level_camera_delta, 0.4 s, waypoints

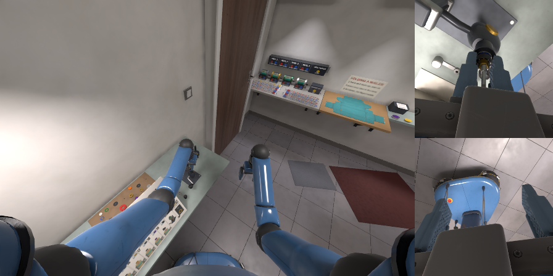R 235 728 392, 0 100 0, 100 0 -2, 94. L -114 814 507, 0 100 1, 98 0 -18, 20. Base. Camera 962, 0 72 69, 100 0 0

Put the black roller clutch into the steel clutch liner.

R500500500 L500503500500500500492 B500500500
